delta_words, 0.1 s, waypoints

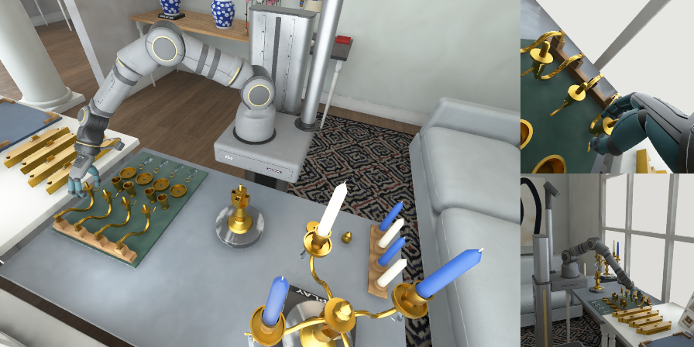R -484 592 498, -3 100 -7, -34 -7 -94, 35, tips 13 15 104, 20 63 105, 5 64 105. Base. Camera 656, 5 70 71, 100 -7 0

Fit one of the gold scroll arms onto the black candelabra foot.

R down 1 tipaway 0 close 9t500504500i500494500m500495500 B501500499
